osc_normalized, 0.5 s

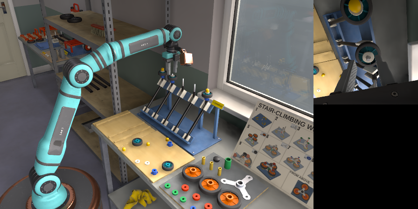R 274 775 291, 0 0 -100, 17 98 0, 37. Base. Camera 1237 -387 924, -60 63 -49, 74 68 -2

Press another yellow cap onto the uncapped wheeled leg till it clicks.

[0.249, -0.494, -0.366, 0.000, 0.000, 0.000, 0.44, 0.000, 0.000, 0.000]
